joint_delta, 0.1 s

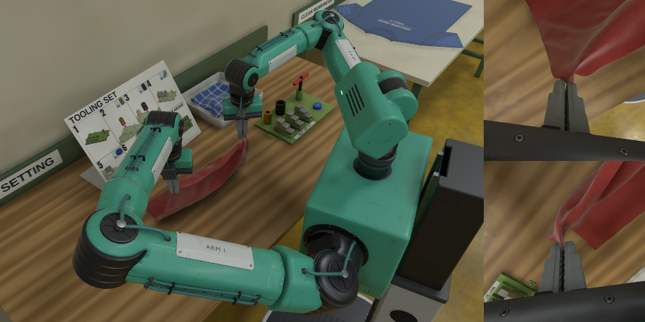R joints 115 48 -98 123 109 -90 -50, 454 -184 208, 0 0 -100, 83 56 0, 3. L joints 122 31 -109 109 114 -80 10, 516 100 213, 1 0 -100, -87 -49 -1, 2. Torso joints 558. Base. Camera 27 687 1023, 32 -65 -69, -90 -44 -1

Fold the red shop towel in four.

R489492495566488531569503 L498531484571478525534499 B500500500
